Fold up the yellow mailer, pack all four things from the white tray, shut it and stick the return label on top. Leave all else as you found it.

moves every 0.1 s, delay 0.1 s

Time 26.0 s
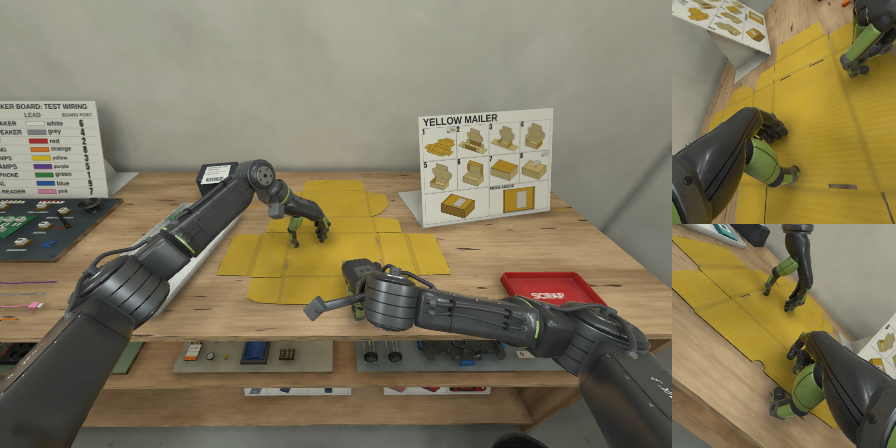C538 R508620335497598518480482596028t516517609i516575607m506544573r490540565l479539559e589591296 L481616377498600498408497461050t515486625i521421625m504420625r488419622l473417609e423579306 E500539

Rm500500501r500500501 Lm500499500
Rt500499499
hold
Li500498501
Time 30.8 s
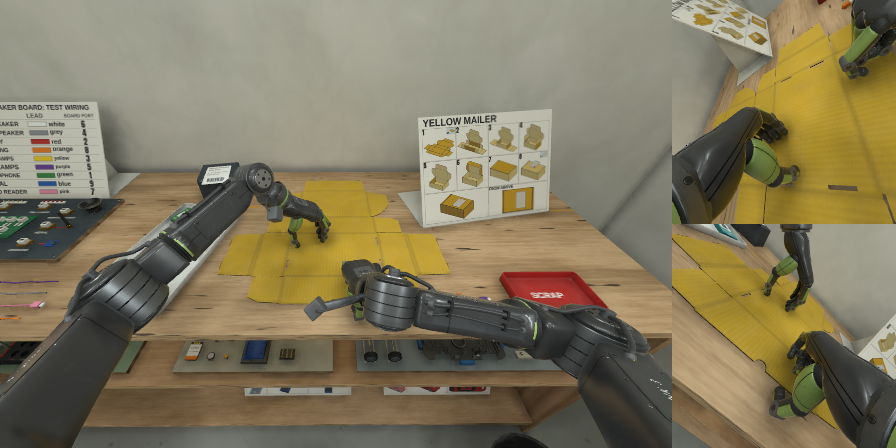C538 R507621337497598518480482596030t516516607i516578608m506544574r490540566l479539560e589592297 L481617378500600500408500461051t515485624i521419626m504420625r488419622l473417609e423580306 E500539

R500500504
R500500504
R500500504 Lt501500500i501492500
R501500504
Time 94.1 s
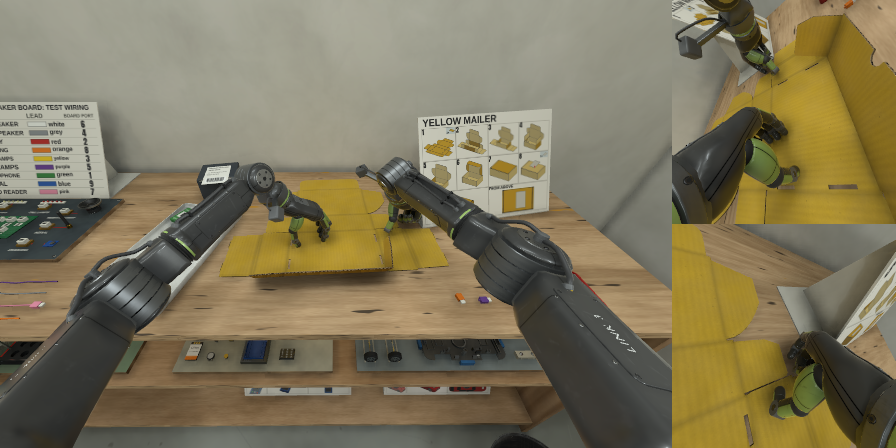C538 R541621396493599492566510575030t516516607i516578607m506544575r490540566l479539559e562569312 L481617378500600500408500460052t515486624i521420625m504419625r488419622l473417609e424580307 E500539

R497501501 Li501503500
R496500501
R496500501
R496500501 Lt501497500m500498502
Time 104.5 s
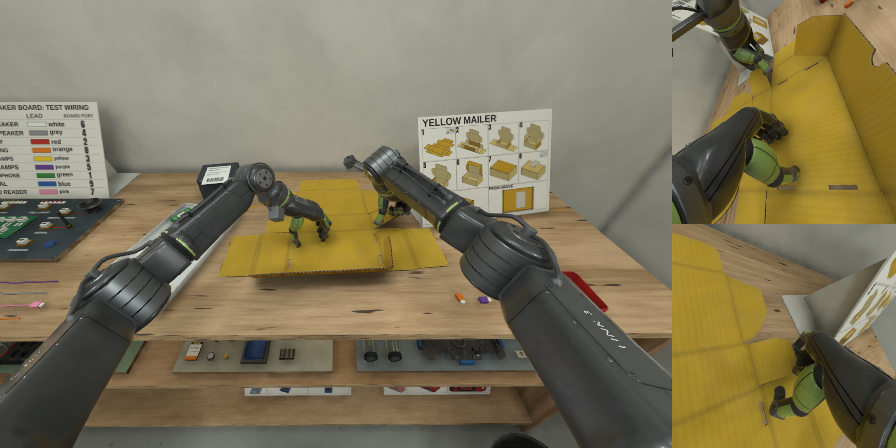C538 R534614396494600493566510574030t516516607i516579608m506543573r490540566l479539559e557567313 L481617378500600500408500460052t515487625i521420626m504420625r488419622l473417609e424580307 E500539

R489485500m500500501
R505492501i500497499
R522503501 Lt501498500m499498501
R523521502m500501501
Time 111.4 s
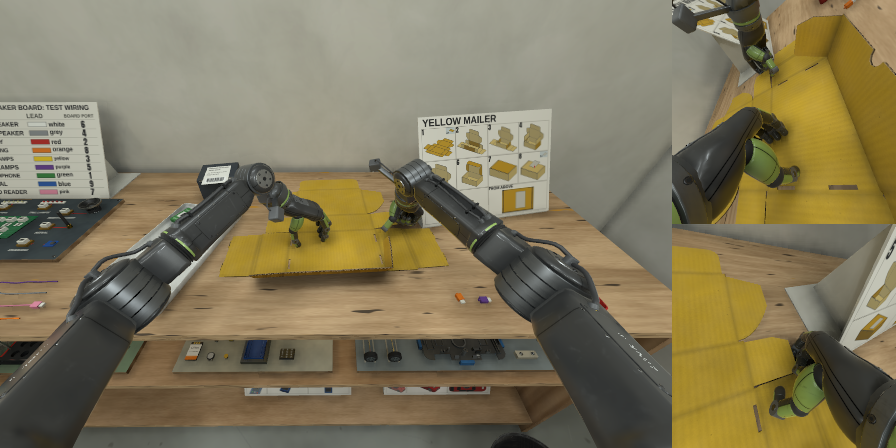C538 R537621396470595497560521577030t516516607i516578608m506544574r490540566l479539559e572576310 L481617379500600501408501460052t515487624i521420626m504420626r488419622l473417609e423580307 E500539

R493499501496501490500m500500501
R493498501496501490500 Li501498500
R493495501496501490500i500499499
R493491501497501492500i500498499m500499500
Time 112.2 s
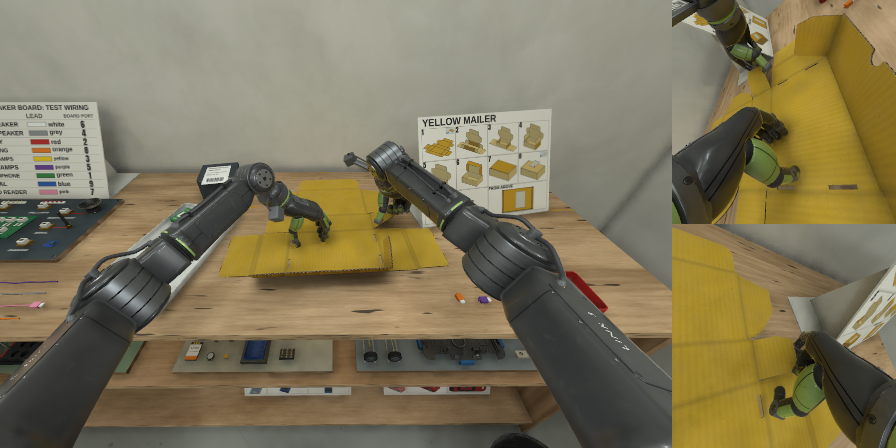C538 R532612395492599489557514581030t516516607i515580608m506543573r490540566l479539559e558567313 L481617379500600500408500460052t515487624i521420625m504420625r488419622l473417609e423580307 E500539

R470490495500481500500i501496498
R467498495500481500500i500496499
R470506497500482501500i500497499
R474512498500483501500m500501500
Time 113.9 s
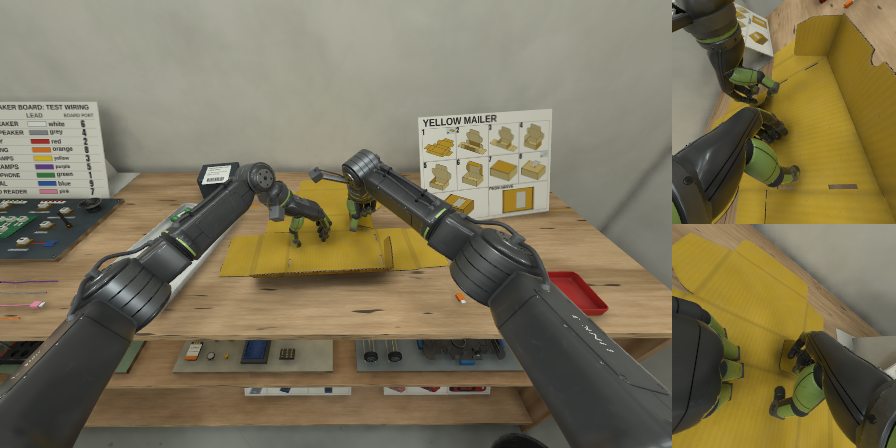C538 R514610392498599487517513598031t516516607i516580608m506544574r490540566l479539559e557567313 L482617378500600500408500460052t515486625i521420625m504419625r488419622l473417609e424580307 E500539

R532474497500515500500i500498499
R533482494500516500500
R534490489499514500500e530497495
R536496482499510500500
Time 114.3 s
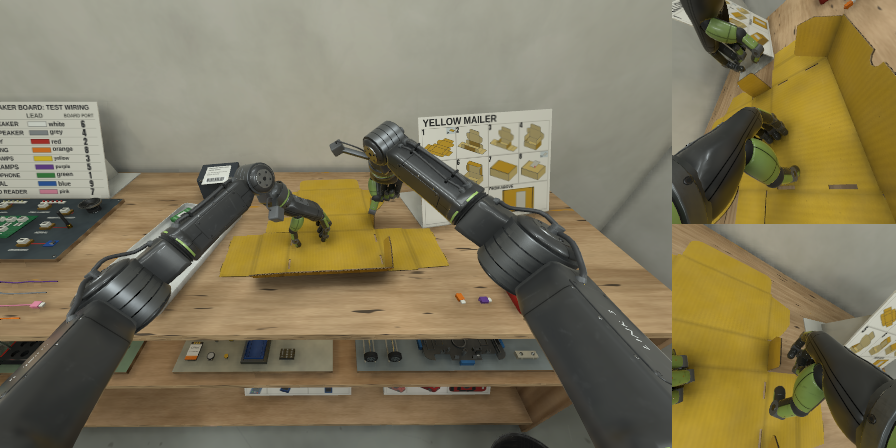C538 R526600390495599488536513593030t516516607i516578608m506544574r490540566l479539559e564564313 L481617378501600500408501460052t515487624i521420626m504420625r488419622l473417609e424580307 E500539

R538502475 Li501499500
R539507469
R539509467499500500500
R539509467
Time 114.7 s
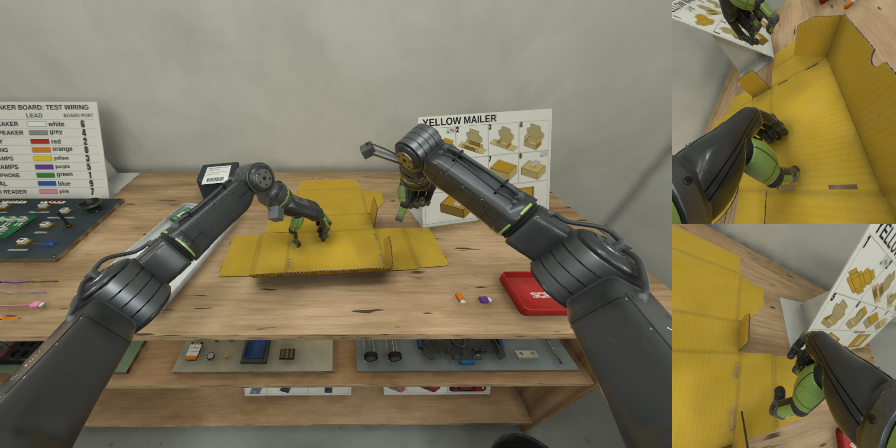C538 R545600378494599488544513589030t516516607i516578608m506544574r490540566l479539559e589569305 L481616378500600500408500460052t515487624i521420625m504420625r488419622l473417609e423580307 E500539

R536511470499502502500
R531515475498505504500 Lt500500501
R525518481497509507500
R519520485496512510500
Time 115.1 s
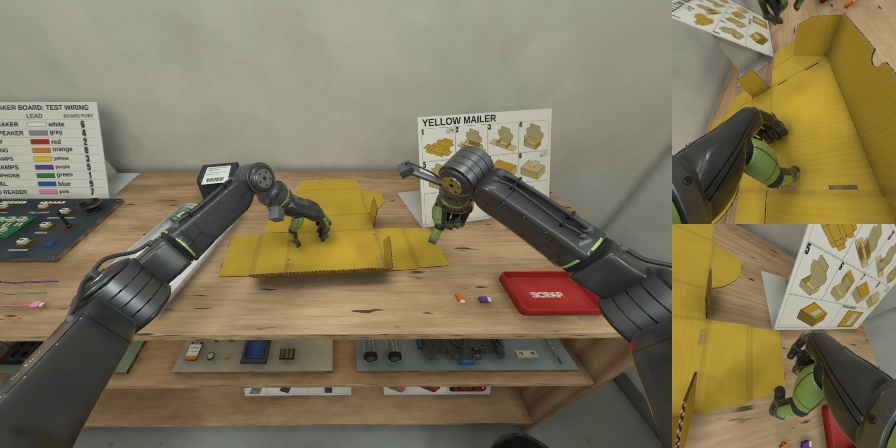C538 R558605366490599488547515587030t516516607i516578608m506544574r490540566l479539559e601573296 L481616379500600500408500460052t515487624i521420625m504420625r488419622l473417609e423580307 E500539

R514520489496512510500e514507485
R510521492497510508500 Li501498501
R506521496498507505500 Lt500499500
R502520499
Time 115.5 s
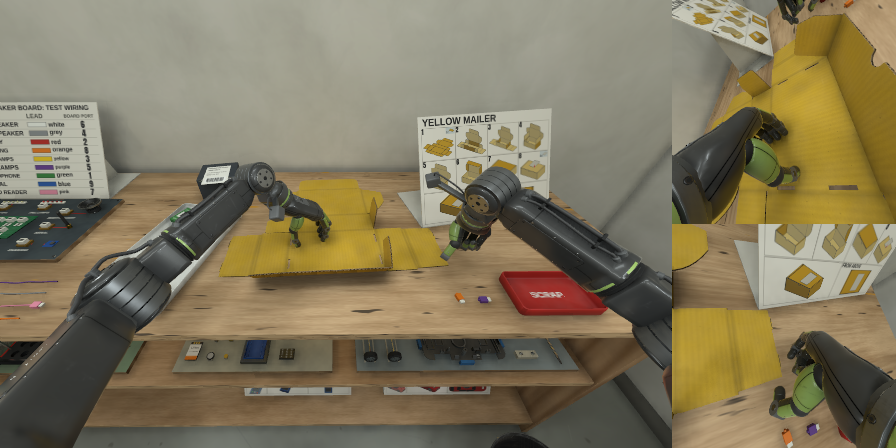C538 R565615360473595487559527576030t516516607i516578608m506544574r490540566l479539559e609579288 L481616379499600500408500460052t515487625i521420625m504420625r488419622l473417609e423580307 E500539

R499514500 Lt501499500
R499506501499500500500 Lm500498501
hold
hold
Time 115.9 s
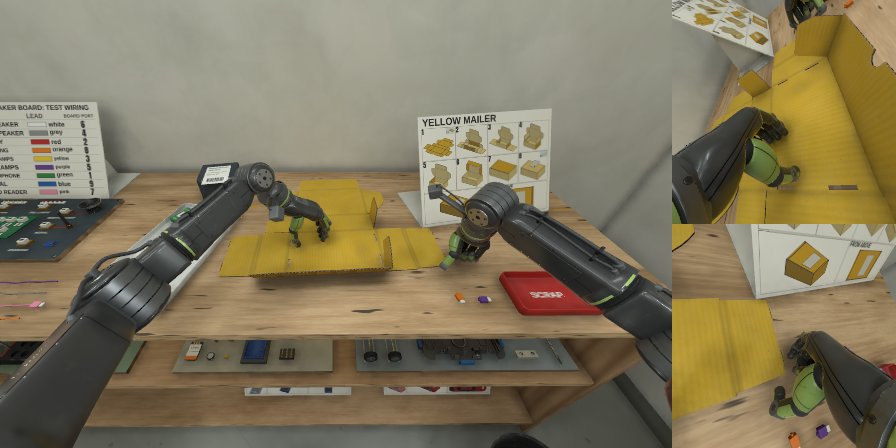C538 R566619360472595486560529575030t516516607i516578608m506544574r490540566l479539559e609580287 L481616379500600500408500460052t515487625i521420625m504420625r488419622l473417609e423580307 E500539

R499500501 Li501497500
hold
hold
R498500502 Lt501500500
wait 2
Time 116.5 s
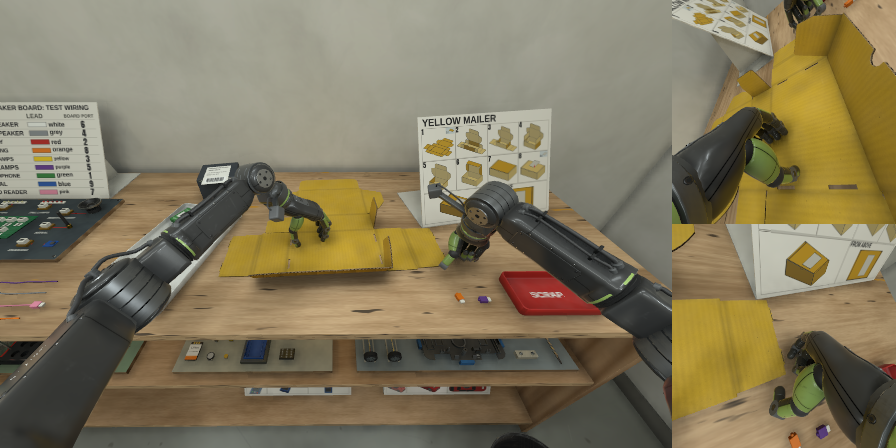C538 R565619360472595486560529575030t516516607i516578608m506544574r490540566l479539559e609580287 L481617379500600500408500460052t515487624i521420625m504419625r488419622l473417609e423580307 E500539

Lt501500500i500498501
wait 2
R500502501
R500503501
R500504501
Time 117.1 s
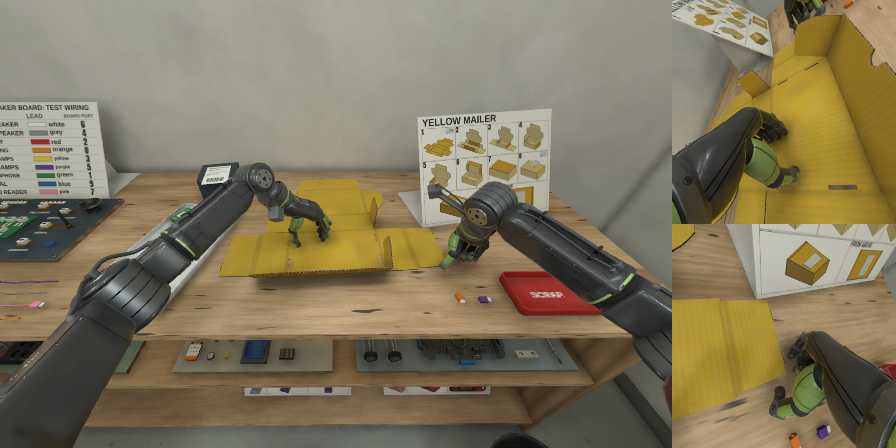C538 R566620360472595486560529575030t516516607i516578607m506544574r490540566l479539559e609580287 L481617379500600500408500460052t515487624i521420625m504420625r488419622l473417609e423580307 E500539

R499504501
R499500501
Li501498501m501499501
R499500501
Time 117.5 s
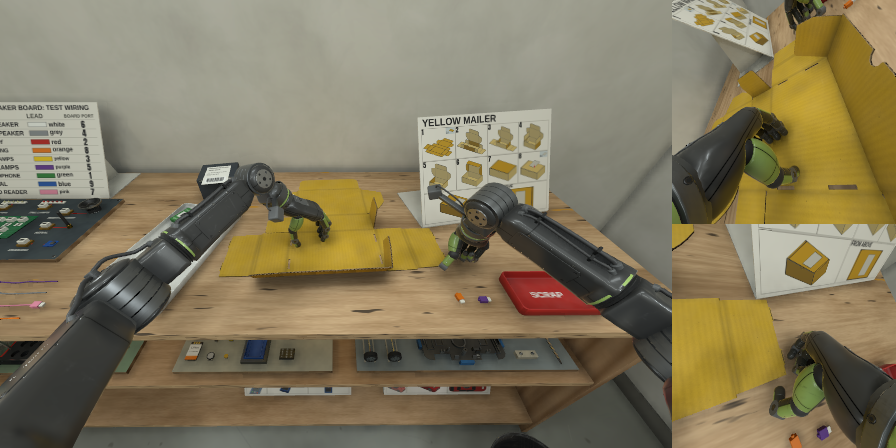C538 R566620360472595486560529575030t516516607i516578607m506544574r490540566l479539559e609580287 L481617379500600500408501460052t515487624i521420625m504420625r488419622l473417609e423580307 E500539

Lm501499502
hold
Lt501499501i501497501
hold
R499500501
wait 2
R499500501 Li500497500m500498501
R498500501
R497500501
R496500501 Lt501500500
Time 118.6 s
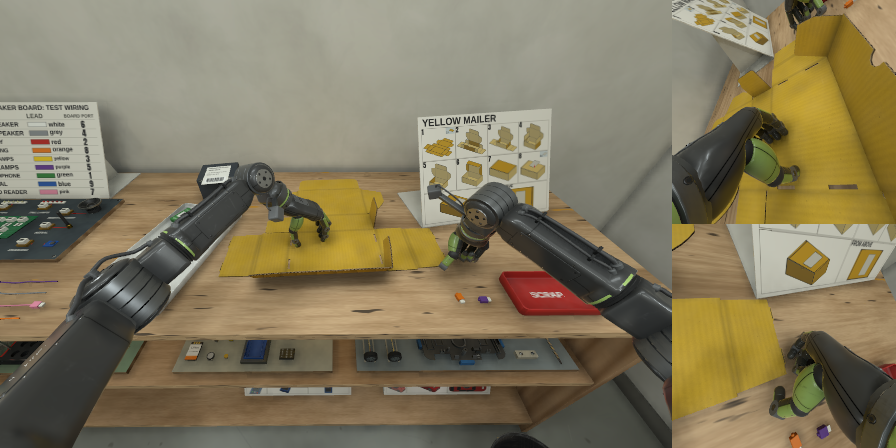C538 R565620360472595486560529575030t516516607i516578607m506544574r490540566l479539559e609580287 L481616379500600500408500460052t515486625i521420626m504419626r488419622l473417609e423580307 E500539

R496500501
R496500501 Lm501499501
R496500501
R495501501 Lt501500500
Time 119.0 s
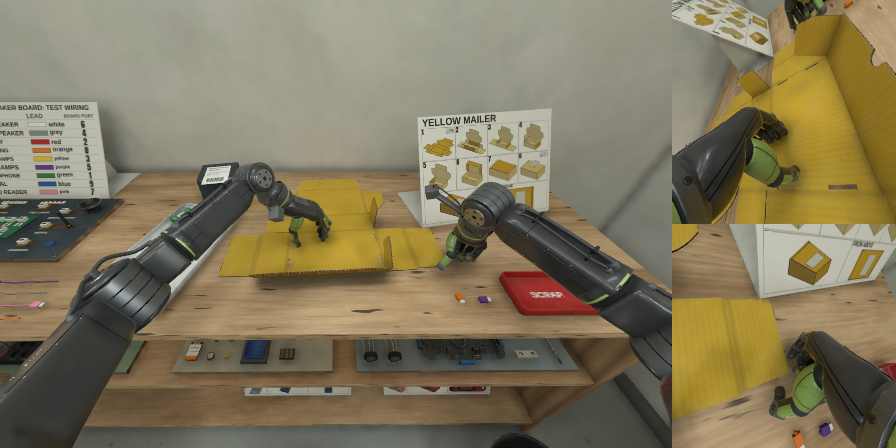C538 R564620360472595486560529575030t516516607i516578607m506544574r490540566l479539559e608580288 L481616379500600500408500460052t515487624i521420625m504420625r488419622l473417609e423580307 E500539

R499500501i500499500
Ri500498500
hold
R499501501i500498500
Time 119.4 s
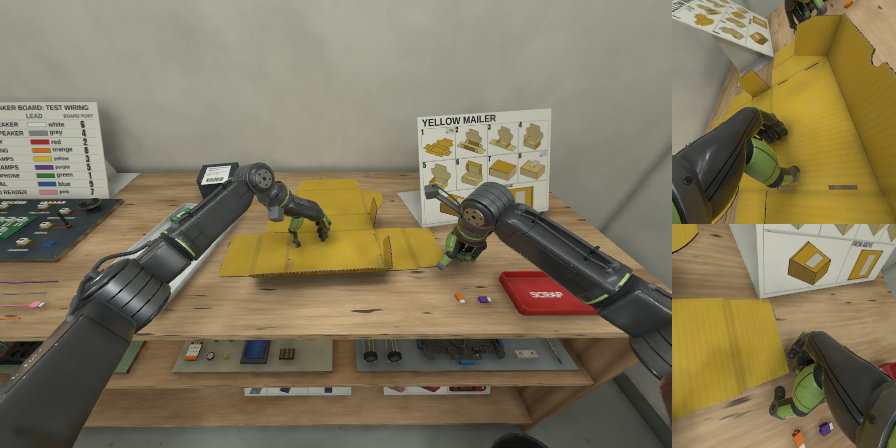C538 R564620360472595486560529575030t516516607i516579608m506544574r490540566l479539559e608580288 L481617379500600500408500460052t515487624i521420625m504420625r488419622l473417609e423580307 E500539

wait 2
R497501501500500500500i500498500 Lm500498501
R494501501
R493500501500500500500i500497500
R493498501 Li500496501
R493495501i501496499 Lm501498501
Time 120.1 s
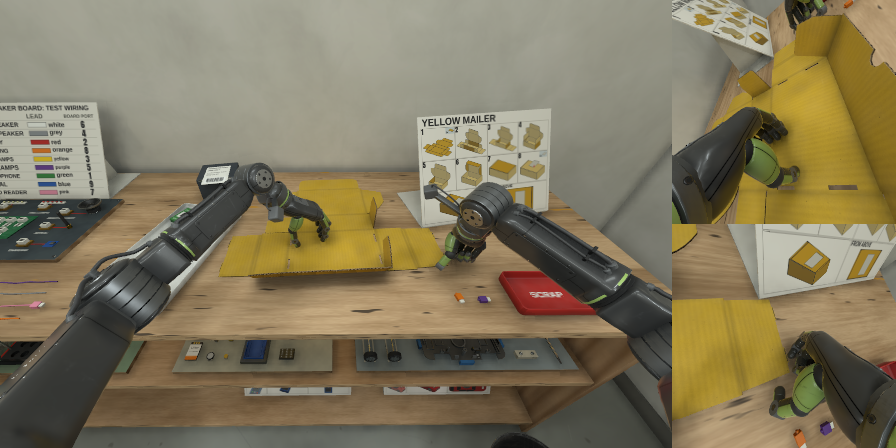C538 R563619360472595487561528574031t516516607i516580608m506544574r490540566l479539559e607581288 L481617379500600501408500460052t515487624i521420625m504420625r488419622l473417609e423580307 E500539

R493491501
R491485501i501494498
R489480501
R485478502i501492498 Lt502499501
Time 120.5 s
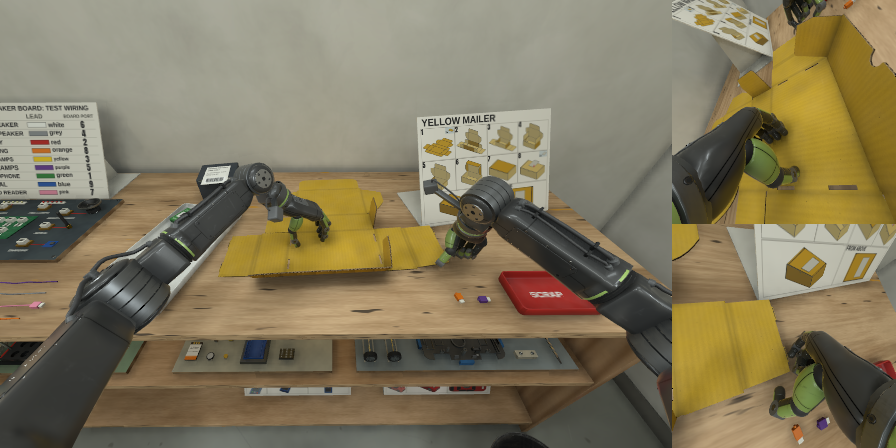C538 R562614359472595487562528574031t516516607i515581608m506544574r490540566l479539559e606578290 L481617379500600500408500460052t515487624i521420625m504420625r488419622l473417609e423580307 E500539

R482479501
R479481501i501492499 Li501496500
R479486501i501493500 Lt502499500
R485493500
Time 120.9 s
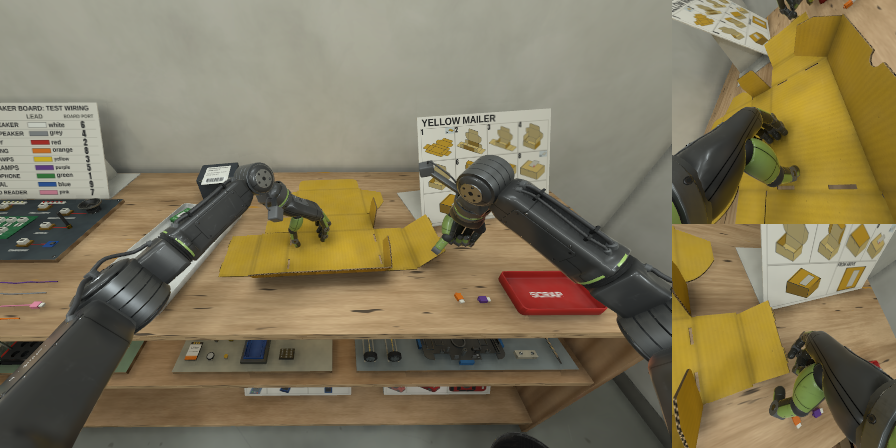C538 R558606360472595488561528574030t516516607i516577606m506544574r490540566l479539559e604576293 L481616379500600500408500460052t515486625i521420626m504419625r488419622l473417609e423580307 E500539

Ri500497501 Lm500499501
Ri500499502 Lt502500500
Ri499504501
Ri499505501 Lm499500501
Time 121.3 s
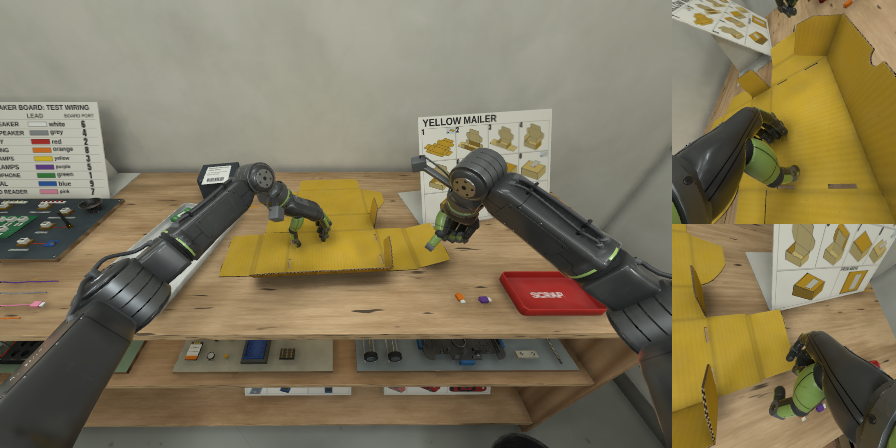C538 R554604359472595487560528575027t516516607i517573607m506544574r490540566l479539559e603576295 L481617379500600500408500460052t515486624i521419625m505419625r488419622l473417609e423580307 E500539

hold
R500500502
R501500502 Li501498501
hold
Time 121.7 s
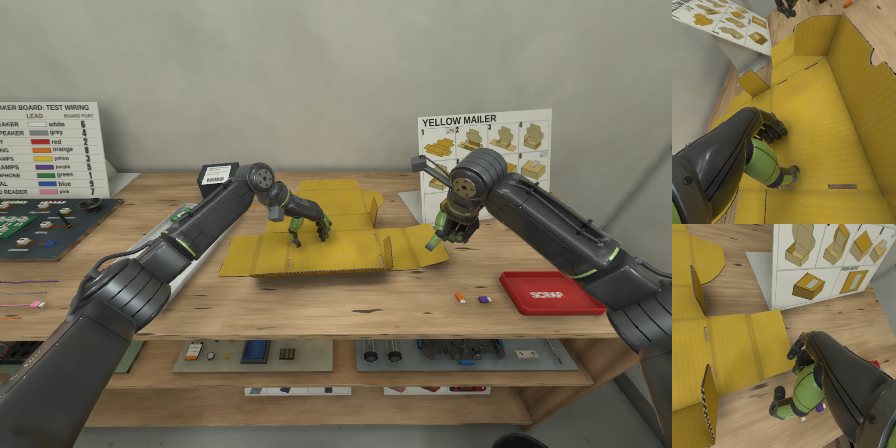C538 R554604359472595486560528575030t516516607i516577608m506544574r490540566l479539559e603576295 L481617379500600500408500461052t515486624i521419625m504419625r488419622l473417609e423580307 E500539

Lm499500501
Lt502500501
hold
hold
Li502497501m499500501
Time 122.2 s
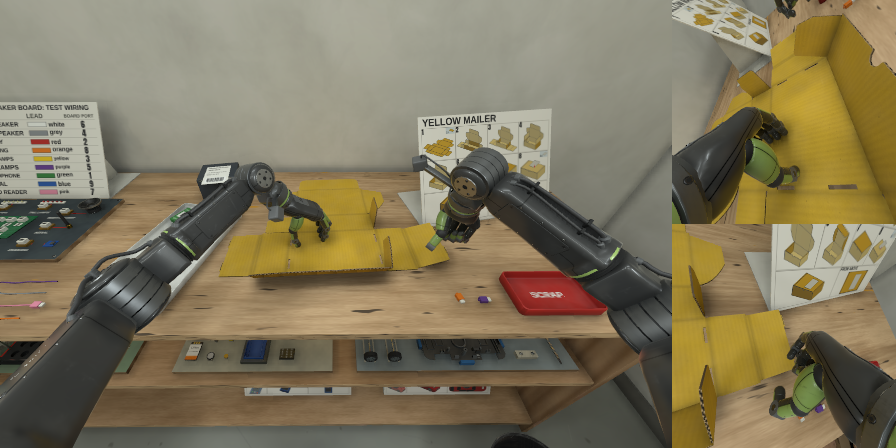C538 R555604359472595487560528575030t516516607i516577608m506544574r490540566l479539559e603576295 L481617379500600500408500461052t515487624i521420625m504419625r488419622l473417609e423580307 E500539

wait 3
R509502502500500497500
R518504502500500495500
R519509503500500495500
R515515503500500495500
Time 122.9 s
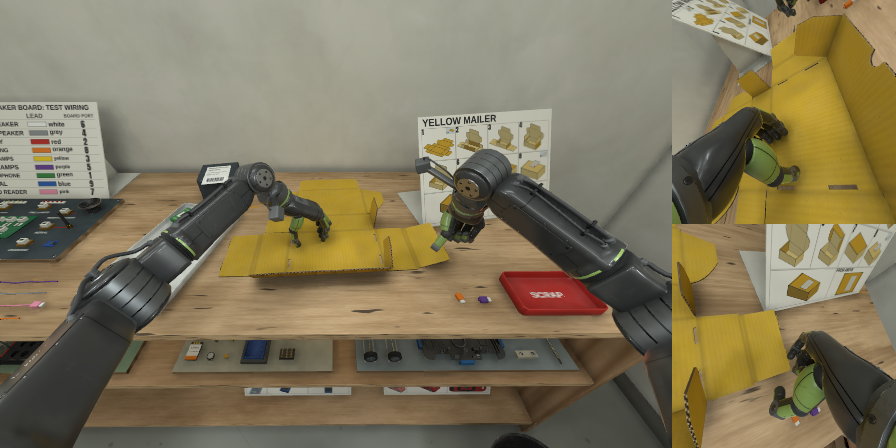C538 R559605360476596487561526575030t516516607i516577608m506544574r490540566l479539559e604575293 L481616379500600500408500460052t515487625i521420626m504420625r488419622l473417609e423580307 E500539

R512518503500501495500
R508519502500501495500
R505519502500500495500 Lt502500500
R502518502500500496500
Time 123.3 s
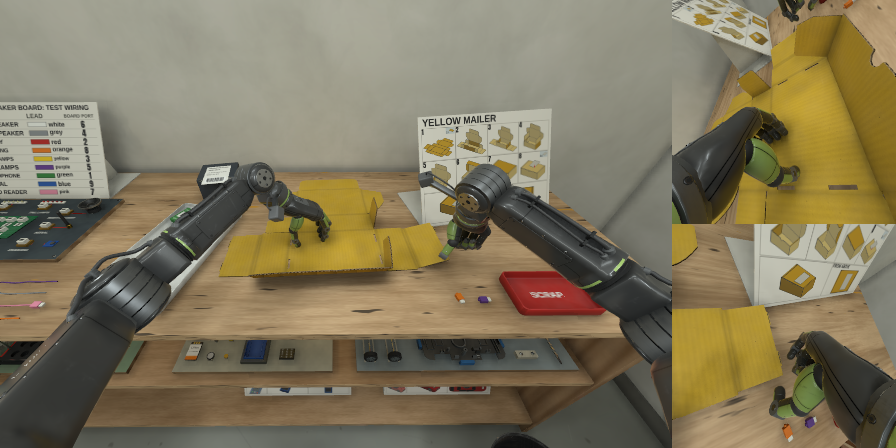C538 R565612360483598487564521574030t516516607i516577608m506544574r490540566l479539559e606577291 L481616379500600500408500460052t515487625i521420626m504420625r488419622l473417609e423580307 E500539

R499517502500500496500e499503500 Lm500500501
R497515501501500496500
R497508501 Lm500499501
hold
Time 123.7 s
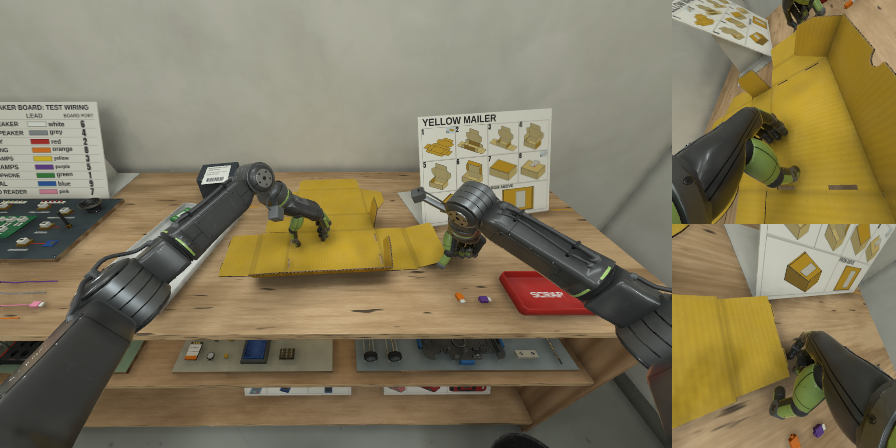C538 R566619360489599488565517574030t516516607i516577608m506544574r490540566l479539559e605579291 L481616379500600500408500460052t515487624i521420626m504420625r488419622l473417609e423580307 E500539

hold
R500501501
hold
R498501501
R494503501501501498500 Li501496500
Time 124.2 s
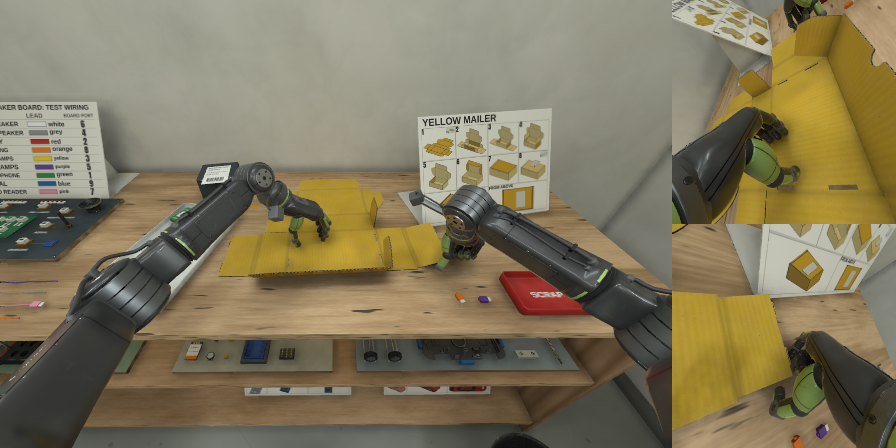C538 R565620361489599488565516574030t516516607i516577608m506544574r490540566l479539559e605579291 L481616379500600500408500460052t515487624i521420626m504420625r488419622l473417609e423580307 E500539

R490503501
R488502500501500499500
R490498500
R494493501
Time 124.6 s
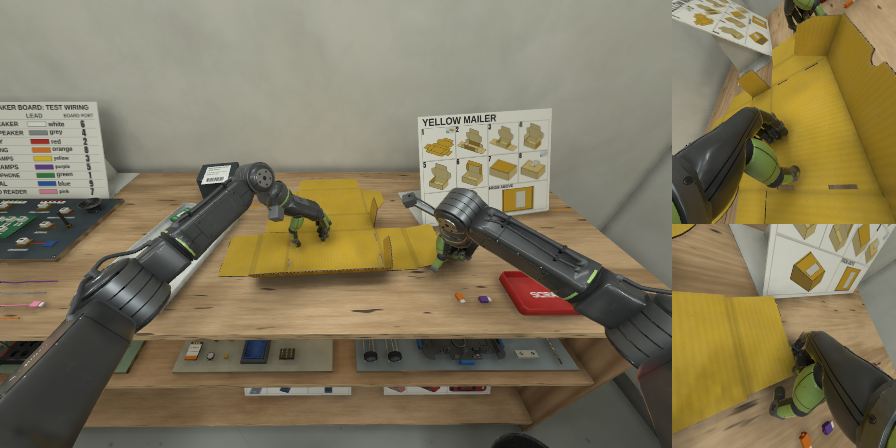C538 R562621360491599490566514574030t516516607i516577608m506544574r490540566l479539559e603580293 L481616379500600500408500460052t515487624i521420625m504419625r488419622l473417609e423580307 E500539

R494488501m500499500
R491484501i500499499
R487482501
R483484501 Li501496501
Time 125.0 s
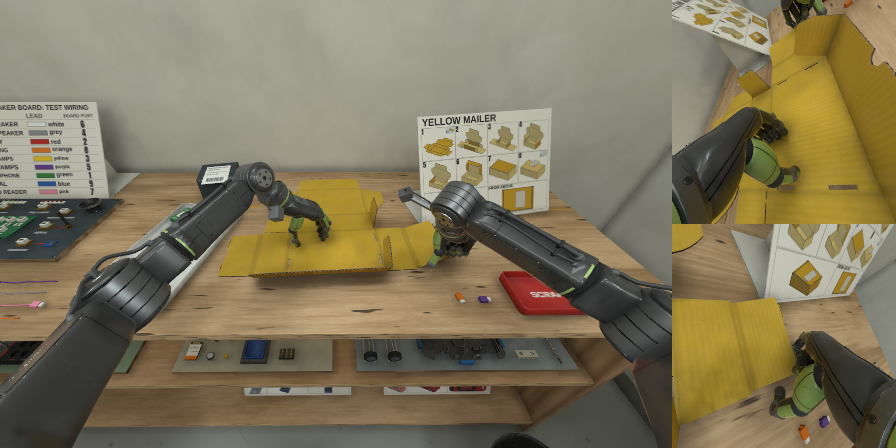C538 R559615360491599490566514574030t516516607i516579608m506543574r490540566l479539559e601578295 L481616379500600500408500460052t515487624i521420625m504420625r488419622l473417609e423580307 E500539

R480486501499495500500 Lt502499500
R478489499499487500500
R480495498500482500500i501496498m499500501 Li501496501
R484506498500480501500i501494498
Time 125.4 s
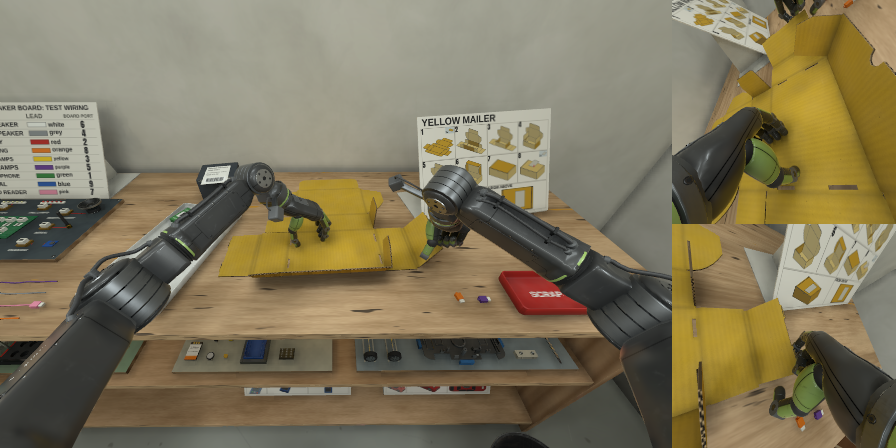C538 R553609360492599489560513579031t516516607i515582609m506543573r490540566l479539559e598576298 L481616379500600501408500460052t515487624i521420625m504420625r488419622l473417609e423580307 E500539

R489515499499480501500i501494498e508502493
R493521499498480501500i501494498
R495526498497479500500i501494498m500502506
R502521500498480500500i500500501 L497524497
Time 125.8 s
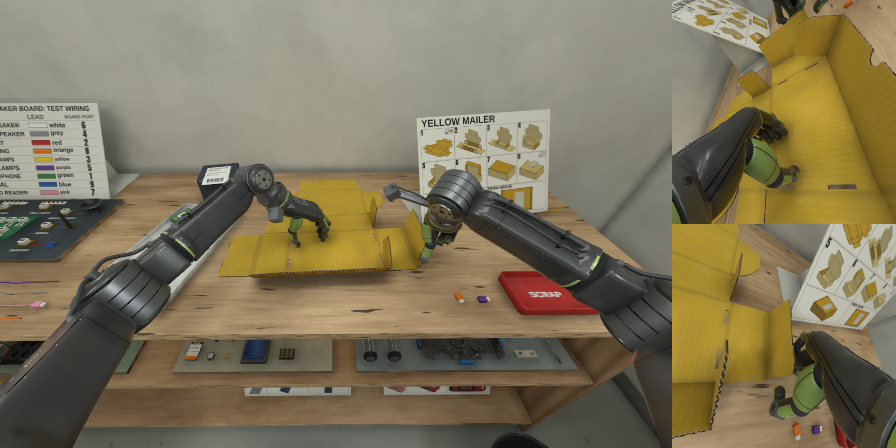C538 R550611359495599489536512592028t516516607i516576606m505543572r490540566l479539559e602577296 L481617379500600501408501460052t515486624i521419625m504419625r488419622l473417609e423580307 E500539

R505515501499481501500i499502501m500501503 Li501497501m500500501
R507516501500482500500i499503502m501500500 L496523496
R504514501500484500500m501500498
R499507500500486500500 Lt502500501
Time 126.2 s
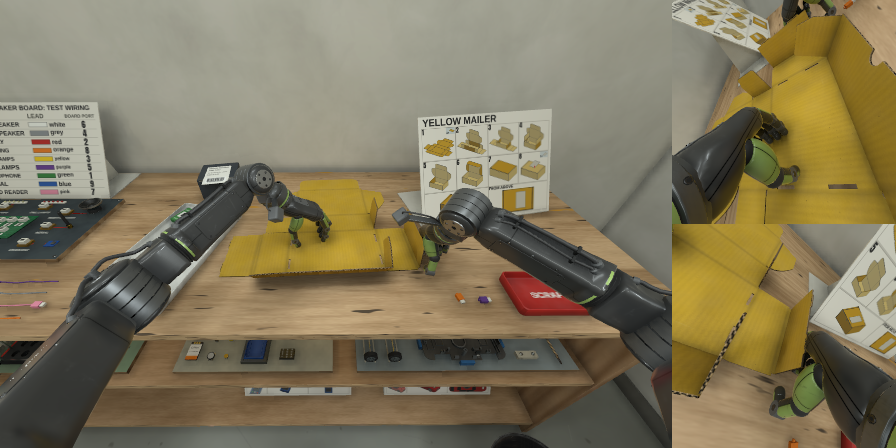C538 R552619358499599486508514599029t516516607i516577607m506544576r490540566l479539559e607579290 L481617379501600501408501460052t515486624i521419626m504419625r488419622l473417609e423580307 E500539

R496503500500490500500
R496501501
R496496501 Li501497500
R495487501
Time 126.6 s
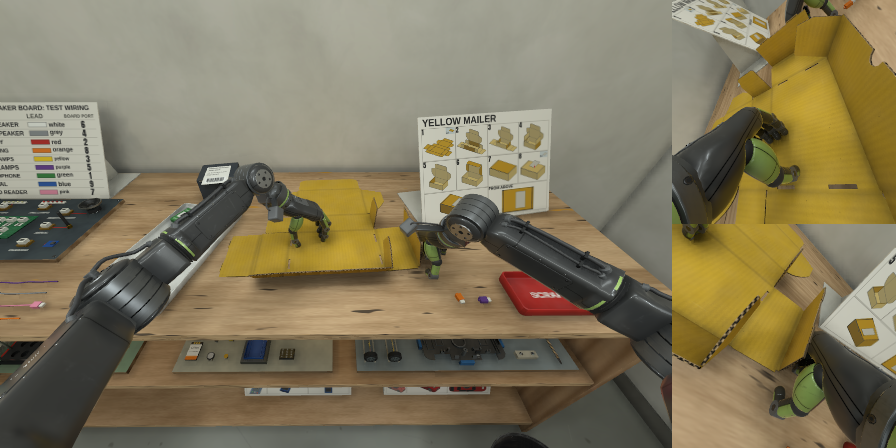C538 R551621358500599486494514599030t516516607i516578608m506544574r490540566l479539559e608579289 L481617379500600500408500460052t515486625i521420626m504419626r488419622l473417609e423580307 E500539

R493480501
R490478500i500500499
R486476500
R481476501i500499499
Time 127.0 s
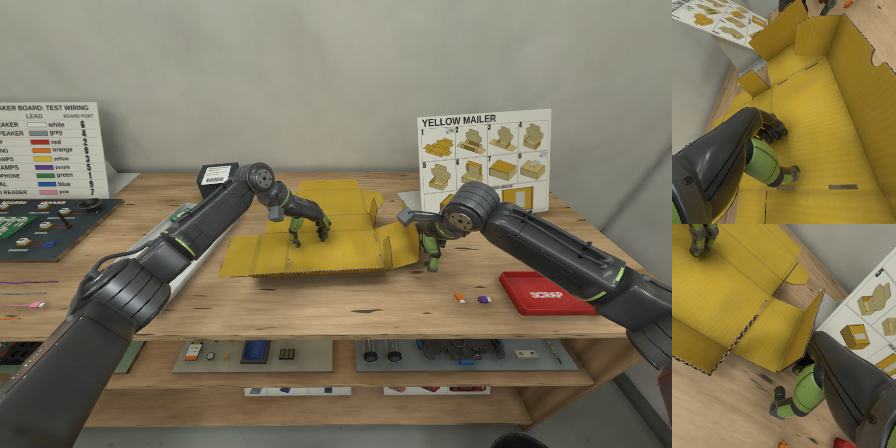C538 R549613357500599487494513599030t516516607i516578608m506544574r490540566l479539559e606577291 L481617379500600500408500460052t515487625i521420625m504420625r488419622l473417609e423580307 E500539

R477478501
R475482500e485490515
R480488500
R490495501 Lm500500501
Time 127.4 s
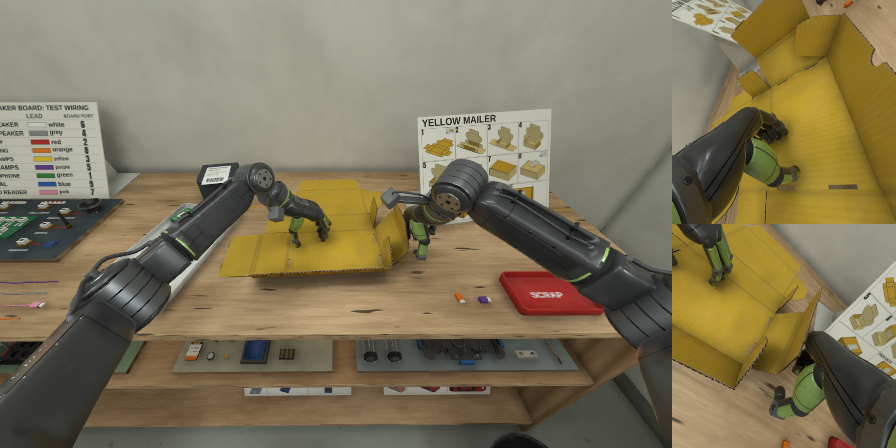C538 R540604357501599487494513599030t516516607i516578607m506544574r490540566l479539559e601573296 L481617379500600500408500460052t515487625i521420625m504420625r488419622l473417609e423580307 E500539

hold
hold
R515498501
R530493502499499500500
